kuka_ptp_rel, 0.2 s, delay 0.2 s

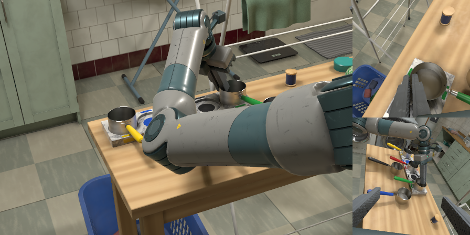R joints 38 47 -20 134 -102 71 -16, 548 -143 251, 45 74 -51, 89 -35 28, 128. L joints 56 20 -42 75 -121 80 -20, 790 91 48, 30 -43 -85, -82 -57 0, 5. Torso joints 718. Camera -361 642 737, 80 -29 -52, -37 -93 -6

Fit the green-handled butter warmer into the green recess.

L: PTP_REL {A1 0.00, A2 -0.04, A3 -0.06, A4 -0.13, A5 -0.10, A6 -0.16, A7 -0.15}
L: GRIP(26.3)
